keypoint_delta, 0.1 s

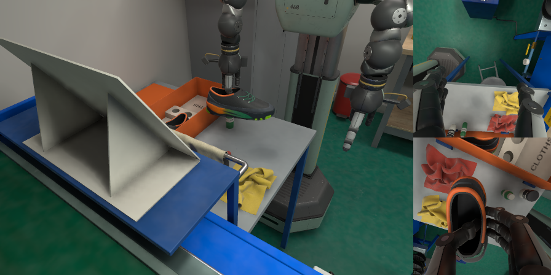R 58 484 882, 0 100 -1, 16 1 99, 4, tips 0 -9 141, 23 11 145, 0 12 145, -23 12 145. L 399 496 642, -1 100 1, -59 0 -81, 126, tips 0 76 145, 23 -74 147, 0 -74 147, -23 -74 147. Base. Camera 711, -3 61 79, 100 5 0

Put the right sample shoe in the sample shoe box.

R481499506499499505503500494t500522487i500487494m500484493r500484493 L500500500 B500500500
